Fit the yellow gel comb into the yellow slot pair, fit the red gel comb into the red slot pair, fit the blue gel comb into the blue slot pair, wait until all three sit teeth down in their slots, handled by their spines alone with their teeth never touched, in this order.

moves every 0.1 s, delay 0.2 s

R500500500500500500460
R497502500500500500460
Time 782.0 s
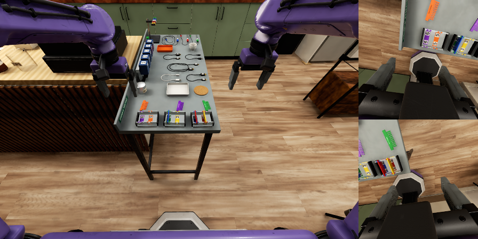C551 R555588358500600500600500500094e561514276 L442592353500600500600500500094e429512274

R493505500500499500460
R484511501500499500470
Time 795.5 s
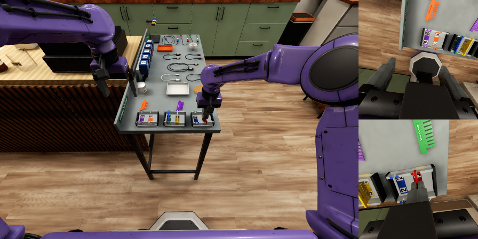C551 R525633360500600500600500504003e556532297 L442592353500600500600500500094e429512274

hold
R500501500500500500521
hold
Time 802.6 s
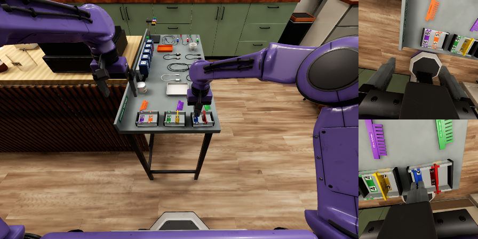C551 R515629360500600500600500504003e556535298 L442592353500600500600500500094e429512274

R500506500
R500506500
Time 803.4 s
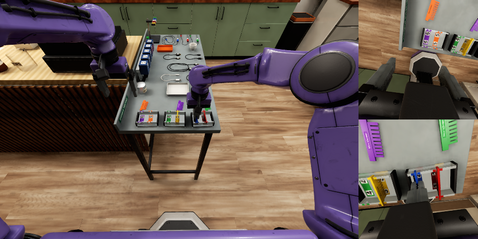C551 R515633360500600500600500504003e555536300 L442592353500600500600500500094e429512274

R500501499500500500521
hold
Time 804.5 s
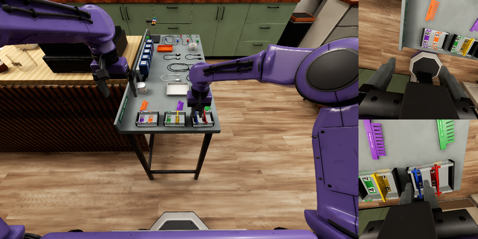C551 R515627360500600500600500504024e556533297 L442592353500600500600500500094e429512274

R500453482e510476479
R501461481e509480480
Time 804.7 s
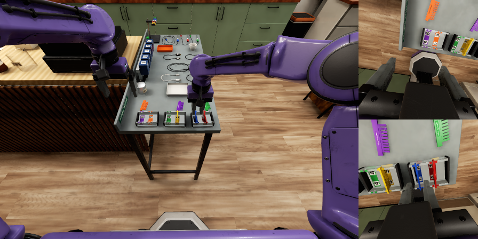C551 R515619358500600500600500504024e558529294 L442592353500600500600500500094e429512274

R500473484e506485485
R501483489
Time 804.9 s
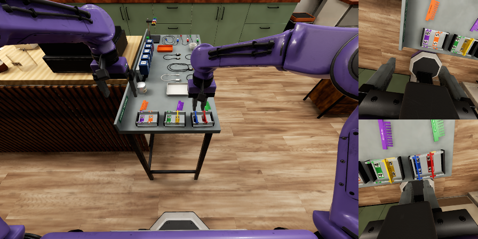C551 R515611354500600501600500504024e560525290 L442592353500600500600500500094e429512274

R500491494
hold
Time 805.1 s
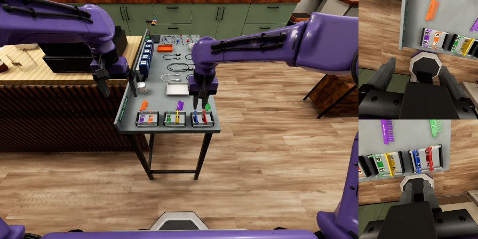C551 R515607352500600501600500504024e561522288 L442592353500600500600500500094e429512274

hold
hold
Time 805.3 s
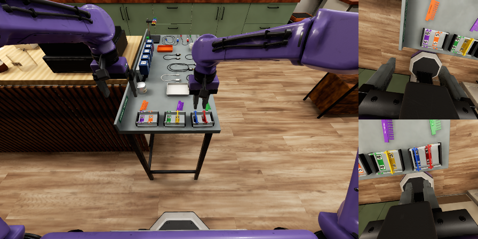C551 R515606351500600500600500504024e561522287 L442592353500600500600500500094e429512274

hold
hold
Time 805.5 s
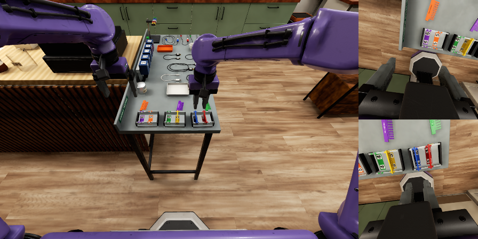C551 R515606351500600500600500504024e561522287 L442592353500600500600500500094e429512274

hold
hold
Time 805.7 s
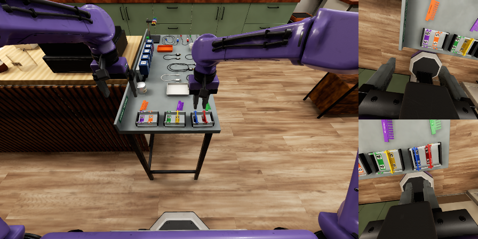C551 R515606351500600500600500504024e561522287 L442592353500600500600500500094e429512274

hold
hold
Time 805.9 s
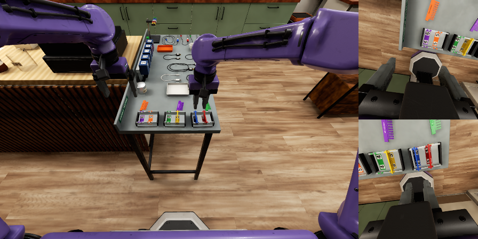C551 R515606351500600500600500504024e561522287 L442592353500600500600500500094e429512274

hold
hold
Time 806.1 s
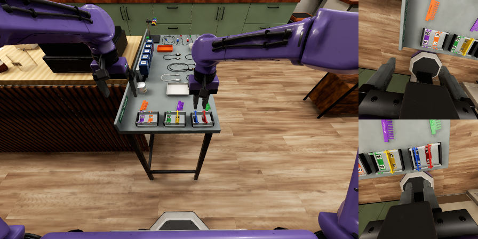C551 R515606351500600500600500504024e561522287 L442592353500600500600500500094e429512274

hold
hold
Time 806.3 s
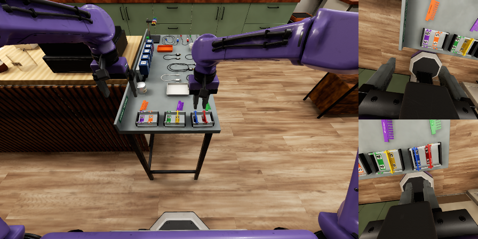C551 R515606351500600500600500504024e561522287 L442592353500600500600500500094e429512274

hold
hold
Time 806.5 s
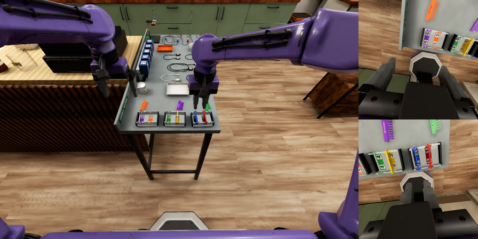C551 R515606351500600500600500504024e561522287 L442592353500600500600500500094e429512274

hold
hold
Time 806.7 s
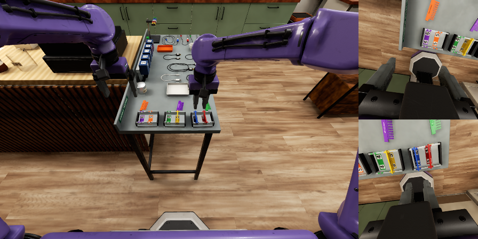C551 R515606351500600500600500504024e561522287 L442592353500600500600500500094e429512274

done
